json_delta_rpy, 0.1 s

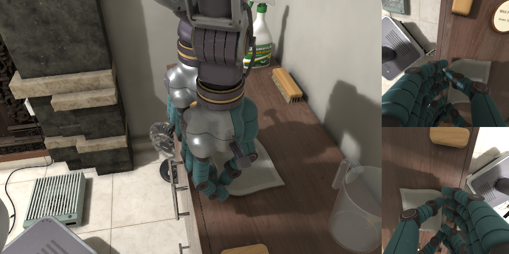R 486 -482 61, 1 0 -100, -81 59 -1, 2, tips 0 -19 232, 37 1 233, 0 11 235, -37 5 233. L 575 -367 63, 0 1 -100, 81 -59 0, 0, tips 0 16 231, 37 -4 233, 0 -12 236, -37 -3 233. Camera 97 -714 631, 58 46 -67, 59 -81 -4

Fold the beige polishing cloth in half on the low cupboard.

{"right": {"position": {"x": 6.9, "y": -4.8, "z": 4.1}, "rotation": {"roll": -0.2, "pitch": -0.3, "yaw": 0.0}, "grip": 0.00}, "left": {"position": {"x": 6.1, "y": -4.3, "z": 4.0}}}
